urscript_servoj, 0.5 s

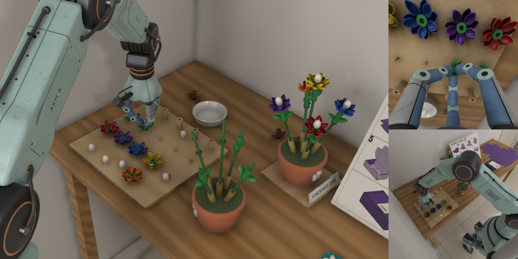R joints -28 43 85 -6 44 -37, 488 269 821, 1 0 -100, 36 93 0, 8, tips 0 -10 146, 12 6 146, -10 6 146. Torso joints 248. Base. Camera -164 -546 1658, 55 54 -64, 71 -71 2
servoj([-0.4811, 0.7568, 1.4771, -0.1092, 0.7612, -0.6481])
rq_move(241)
set_thumb([0.000, -0.010, 0.146])
set_index([0.012, 0.006, 0.146])
set_middle([-0.010, 0.006, 0.146])
set_torso([0.248])
set_base([0.000, 0.000, 0.0000])

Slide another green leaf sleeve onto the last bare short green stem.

servoj([-0.4788, 0.6349, 1.5378, -0.1368, 0.8222, -0.5753])
rq_move(255)
set_thumb([0.000, -0.001, 0.142])
set_index([0.001, 0.000, 0.139])
set_middle([0.001, -0.001, 0.140])
